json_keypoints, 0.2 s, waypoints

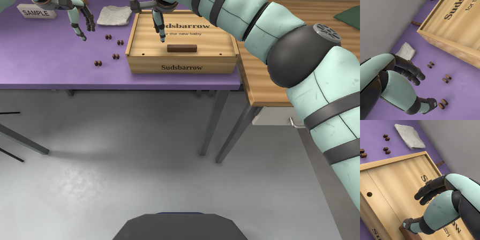R 690 59 136, -1 1 -100, 97 26 0, 37, tips 13 15 105, 18 64 105, 4 64 105. L 679 279 147, 0 0 -100, -99 17 0, 35, tips 13 -16 104, 17 -64 105, 3 -63 105. Base. Head 0 45. Camera 195 0 435, 52 0 -86, 0 -100 0
{"right": {"points": [690.8, 58.5, 255.9, 662.9, 51.9, 136.0, 717.5, 66.7, 135.8], "thumb": [12.7, 14.5, 104.7], "index": [18.3, 63.5, 105.2], "middle": [3.8, 63.8, 105.1]}, "left": {"points": [679.5, 279.2, 267.2, 651.6, 283.8, 147.3, 706.3, 274.4, 147.0], "thumb": [12.6, -15.6, 104.2], "index": [17.4, -63.9, 105.1], "middle": [3.2, -63.4, 104.9]}, "base": [0.0, 0.0, 0.000], "head": [0.000, 0.786]}

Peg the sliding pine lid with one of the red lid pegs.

{"right": {"points": [691.0, 59.0, 255.6, 663.2, 52.3, 135.8, 717.2, 66.9, 135.5], "thumb": [12.9, 14.8, 104.7], "index": [18.3, 63.6, 105.1], "middle": [3.8, 63.9, 105.0]}, "left": {"points": [679.9, 279.8, 266.8, 651.3, 284.2, 146.9, 707.0, 274.7, 146.6], "thumb": [12.8, -15.2, 104.3], "index": [17.4, -64.1, 105.1], "middle": [3.1, -63.4, 105.0]}, "base": [8.9, 9.7, 0.000], "head": [0.001, 0.785]}
